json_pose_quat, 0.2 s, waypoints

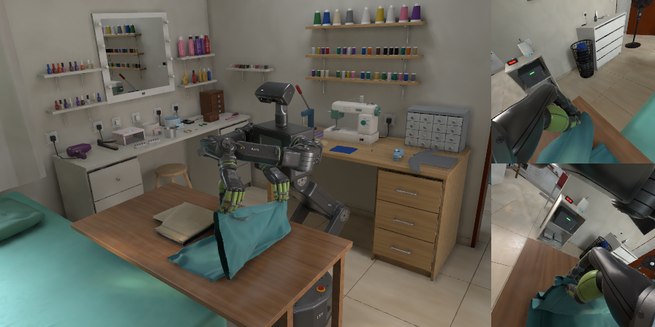R 271 286 947, 3 26 -97, 10 96 26, 2, tips 14 30 124, 21 46 124, 2 47 126, -13 47 122, -27 49 109. L 646 394 1063, 37 3 -93, -11 -99 -8, 0, tips 14 -36 126, 21 -50 125, 5 -52 126, -13 -47 122, -28 -49 110. Base. Camera 1270 1388 1644, -56 -76 -34, -79 60 -5
{"right": {"position": [0.271, 0.286, 0.947], "rotation": [0.009, 0.053, 0.990, 0.131], "gripper": 0.002, "thumb": [0.014, 0.030, 0.124], "index": [0.021, 0.046, 0.124], "middle": [0.002, 0.047, 0.126], "ring": [-0.013, 0.047, 0.122], "little": [-0.027, 0.049, 0.109]}, "left": {"position": [0.646, 0.394, 1.063], "rotation": [0.027, -0.980, 0.060, -0.190], "gripper": 0.000, "thumb": [0.014, -0.036, 0.126], "index": [0.021, -0.050, 0.125], "middle": [0.005, -0.052, 0.126], "ring": [-0.013, -0.047, 0.122], "little": [-0.028, -0.049, 0.110]}, "base": [0.000, 0.000, 0.000]}

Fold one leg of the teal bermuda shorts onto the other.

{"right": {"position": [0.267, 0.301, 0.949], "rotation": [0.009, 0.058, 0.990, 0.131], "gripper": 0.000, "thumb": [0.018, 0.057, 0.114], "index": [0.019, 0.032, 0.118], "middle": [0.005, 0.040, 0.121], "little": [-0.028, 0.049, 0.109]}, "left": {"position": [0.638, 0.422, 1.066], "rotation": [0.021, -0.981, 0.059, -0.182], "thumb": [0.016, -0.056, 0.120], "index": [0.020, -0.040, 0.122], "middle": [0.004, -0.048, 0.123], "ring": [-0.013, -0.048, 0.122]}}
